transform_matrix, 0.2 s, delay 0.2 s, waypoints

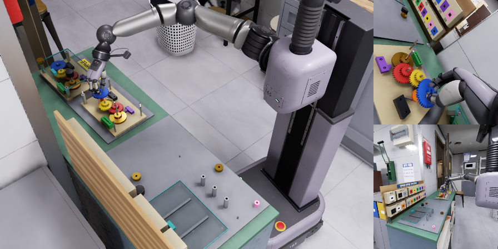R 569 -429 86, 2 0 -100, 87 50 2, 10, tips 13 27 104, 20 49 105, 5 50 105, -8 36 47. Base. Camera 845 648 1054, -35 -58 -74, -85 52 0
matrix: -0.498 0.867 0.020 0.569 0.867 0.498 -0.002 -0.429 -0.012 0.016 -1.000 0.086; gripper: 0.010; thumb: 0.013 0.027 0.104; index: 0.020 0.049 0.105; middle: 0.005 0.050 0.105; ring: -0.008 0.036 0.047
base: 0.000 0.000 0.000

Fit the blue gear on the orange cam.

matrix: -0.492 0.870 0.022 0.568 0.870 0.492 -0.004 -0.428 -0.014 0.018 -1.000 0.075; gripper: 0.000; thumb: 0.014 0.039 0.100; index: 0.019 0.043 0.103; middle: 0.005 0.043 0.102
